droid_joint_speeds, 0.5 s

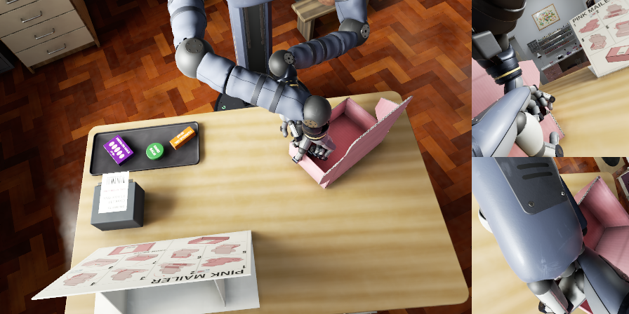R joints 83 11 -96 62 88 -74 -62, 612 -63 30, 28 -48 -83, -28 79 -55, 21, tips 16 22 107, 17 70 106, 6 45 65, -10 43 57, -22 41 53. L joints 35 5 -64 99 -24 -76 74, 560 -85 57, 49 -18 -85, -87 -8 -49, 31, tips 16 -16 107, 17 -81 105, 7 -43 75, -10 -40 66, -22 -39 59. Torso joints 706. Camera 1003 -279 943, -45 4 -89, 28 95 -10

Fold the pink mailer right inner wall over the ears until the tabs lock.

[0.00, 0.00, 0.00, -0.01, 0.00, 0.00, 0.00, 0.81, 0.000, 0.002, -0.003, 0.000, -0.002, 0.002, 0.000, 0.000, 0.000, 0.000, 0.000, 0.000, 0.000, 0.000, 0.000, -0.02, 0.03, 0.01, 0.02, 0.00, 0.01, 0.00, 0.70, 0.000, 0.000, 0.000, -0.001, 0.004, 0.005, 0.000, 0.000, 0.000, 0.000, 0.000, 0.000, 0.000, 0.000, 0.000, -0.001]
